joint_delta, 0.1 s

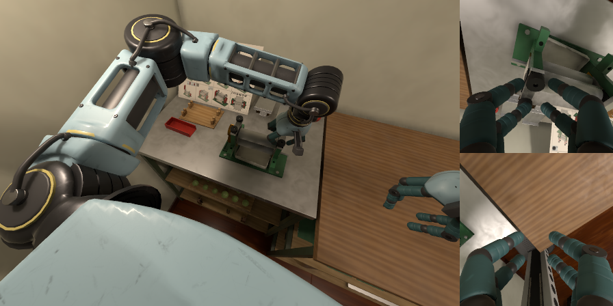R joints 84 73 -68 128 -82 104 -4, 371 -266 214, 0 0 -100, -51 -86 0, 32, tips 19 -24 131, 19 24 131, -19 24 131, -19 -25 131. L joints 105 20 -100 102 -96 88 -162, 475 39 179, 29 14 -95, -44 90 0, 30, tips 19 23 131, 19 -24 131, -19 -15 129, -19 14 129. Torso joints 712. Base. Head 29 56. Camera 116 33 560, 49 27 -83, 48 -88 0

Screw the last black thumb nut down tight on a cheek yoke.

R499501499500499499499499t500499500i500500500m500501500r500499499 L504453493434550562718499t500500500i500501500m500494502r500508502 B500500500 E500500
